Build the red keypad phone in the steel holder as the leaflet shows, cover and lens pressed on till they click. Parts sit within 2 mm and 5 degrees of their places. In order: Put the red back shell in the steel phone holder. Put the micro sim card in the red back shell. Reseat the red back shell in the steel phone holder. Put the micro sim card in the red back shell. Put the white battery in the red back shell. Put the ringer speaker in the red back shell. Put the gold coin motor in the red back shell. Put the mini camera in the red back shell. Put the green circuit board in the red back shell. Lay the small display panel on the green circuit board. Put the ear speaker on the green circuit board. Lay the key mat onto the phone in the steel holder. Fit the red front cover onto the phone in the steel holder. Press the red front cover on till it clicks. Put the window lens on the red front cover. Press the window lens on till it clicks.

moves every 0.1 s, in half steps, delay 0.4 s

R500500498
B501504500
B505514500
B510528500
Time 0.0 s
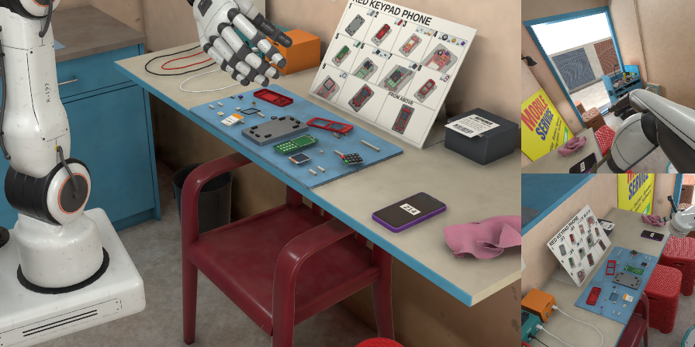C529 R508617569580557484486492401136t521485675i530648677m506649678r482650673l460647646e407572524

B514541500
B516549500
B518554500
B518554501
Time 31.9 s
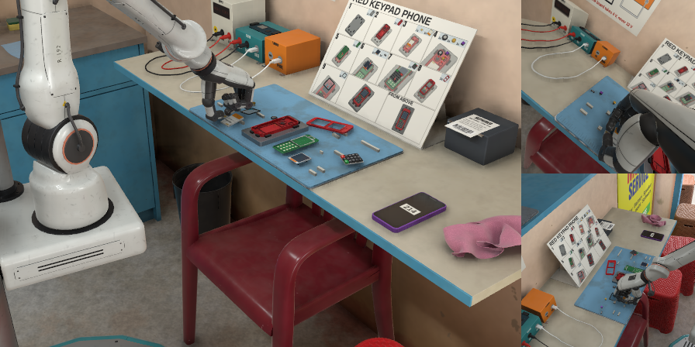C529 R475696664498600507573497569000t524552654i526580656m509561602r486558590l470556582e402572570

R500476500
R500458498500502500500
R501456496498512500500
R502468491498522502500
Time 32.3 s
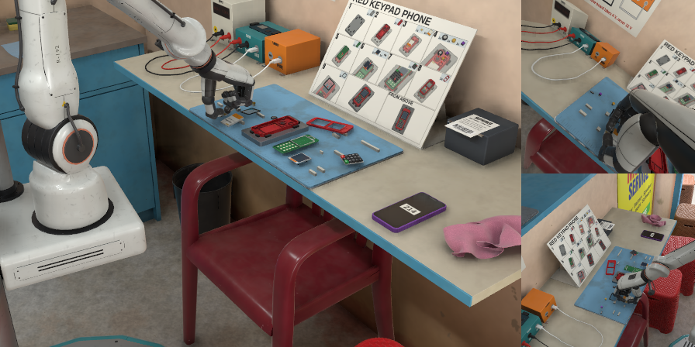C529 R475695664498600507573497569000t524552654i526580656m509561602r486558590l470556581e402572570

R506478491498530502500
R508486490496534503500
R510492490496536503500
R508496488496536501500
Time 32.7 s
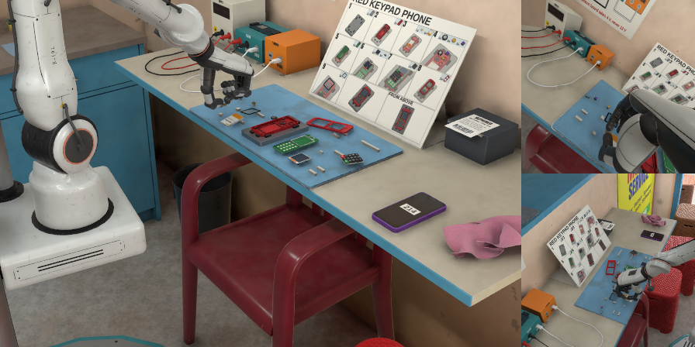C529 R475687664498600506579498562000t524552654i526580656m509561602r486558590l470556581e398572565

R508498488496536501500
R508498488496536501500
R508500488496536501500
R508500488496536501500
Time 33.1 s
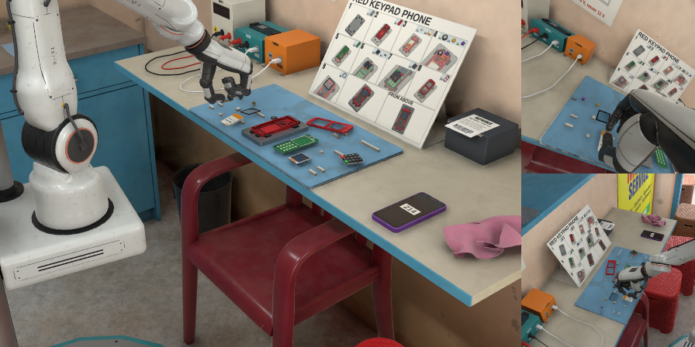C529 R477685661498600505592500538000t524552654i526580656m509561602r486558590l470556581e398572566

R508502488496536501500
R506502489496536503500
R506502489496536503500
R508502488496536501500
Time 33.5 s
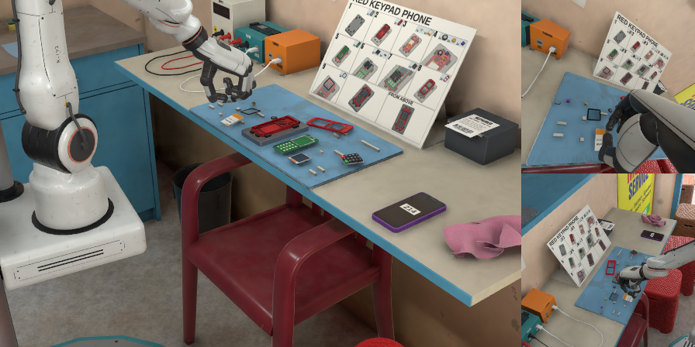C529 R479684659499600505599501511000t524552654i526580656m509561602r486558590l470556581e400572569

R508502488494536501500
R508500488496538501500
R508500488496536501500
R508502488496536501500
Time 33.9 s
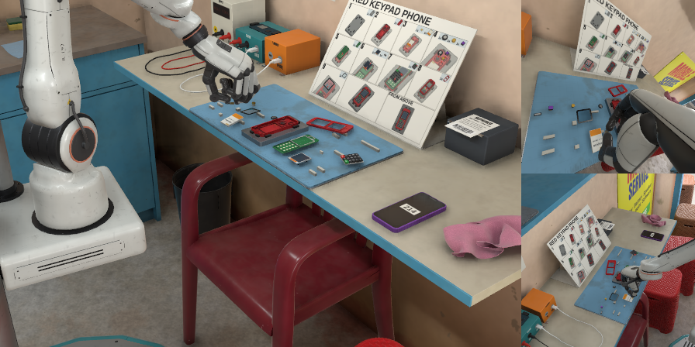C529 R481684657499600503599502484000t524552654i526580656m509561602r486558590l470556581e403572575

R508502488496536501500
R508502488496536501500
R508500488496536501500
R508500488496536501500
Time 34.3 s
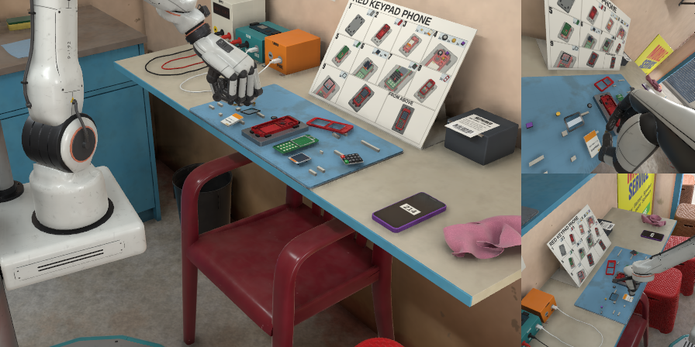C529 R483684654500600502590501456000t524552654i526580656m509561602r486558590l470556581e407574582

R508500486498536500500
R509500486498536500500
R506500491498526500500
hold
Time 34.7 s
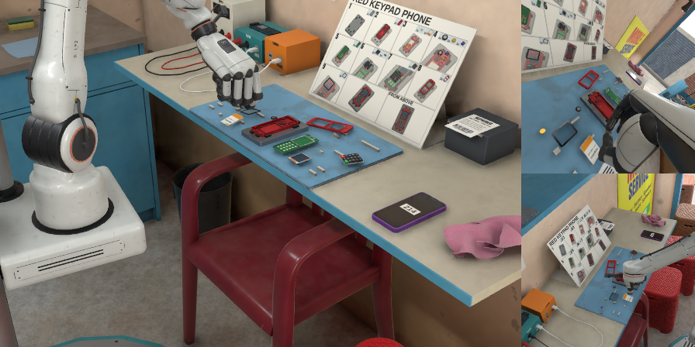C529 R485684652500600500574500433000t524552654i526580656m509561602r486558590l470556581e411576589

hold
R501498496500502500500
R505498493498516500500
R506498489498528500500
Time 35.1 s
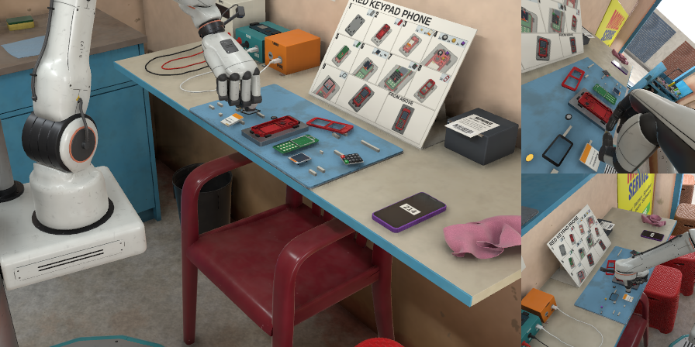C529 R486685651500600499560500420000t524552654i526580656m509561602r486558590l470556581e414578593

R508500488498534500500
R508500486498536500500
R508500488498536500500
R509500486498538500500
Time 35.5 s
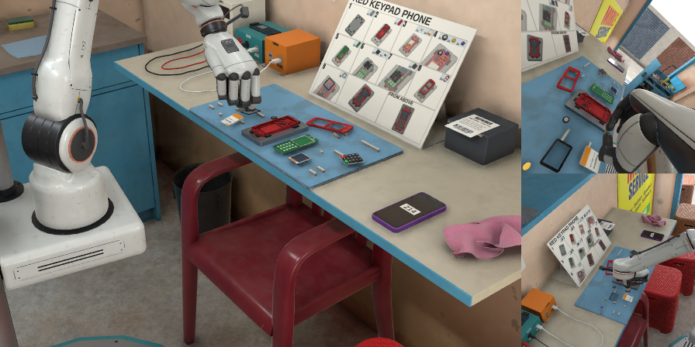C529 R487684650500600498551499414000t524552654i526580656m509561602r486558590l470556581e416579596

R508498486498536498500
R508498488498536498500
R508500488498536500500
R508500486498536500500
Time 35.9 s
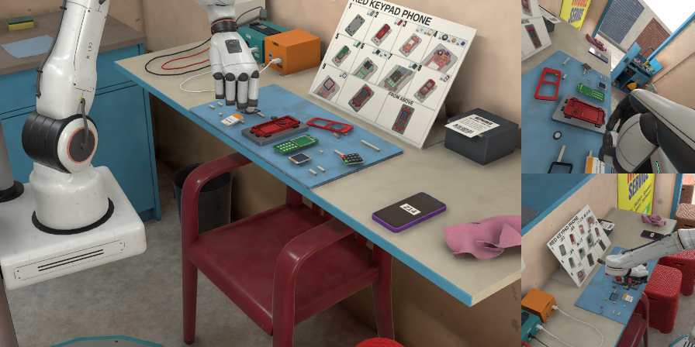C529 R488684647499600497524498403000t524552654i526580656m509561602r486558590l470556581e422582601

R509498486500536498500
R508498486500536498500
R508500486498534498500
R508500488498534498500
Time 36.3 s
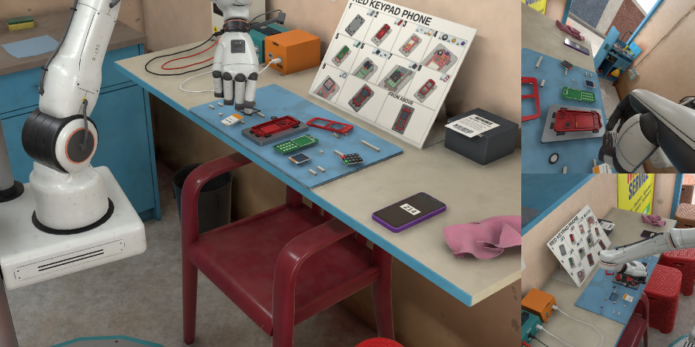C529 R490684645500600496496496400000t524552654i526580656m509561602r486558590l470556581e428586604

R508498488500536498500
R508498486500538498500
R508498486498536498500
R508500486498536498500
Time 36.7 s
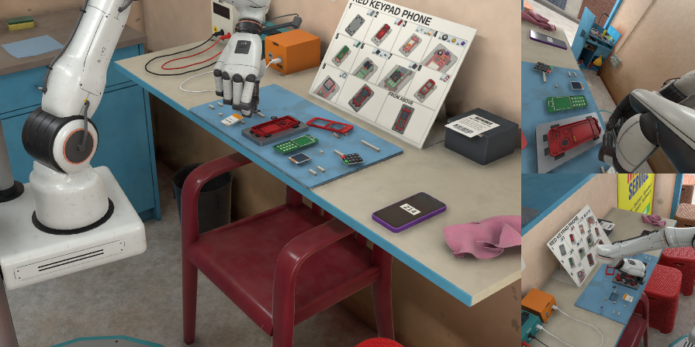C529 R492684643500600495469495405000t524552654i526580656m509561602r486558590l470556581e433589605

R506500487500536498500
R506500487500536498500
R508502486500534498500
R508504486500536498500
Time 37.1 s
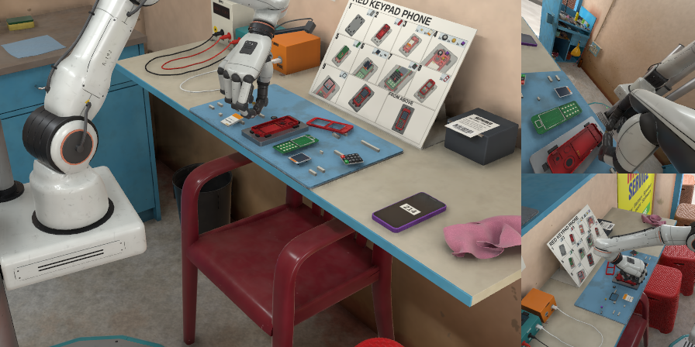C529 R494684640500600493443495418000t524552654i526580656m509561602r486558590l470556581e438592605

R506508489500536498500
R508516488499532496500
R504526491502518498500
R499530496502506500500
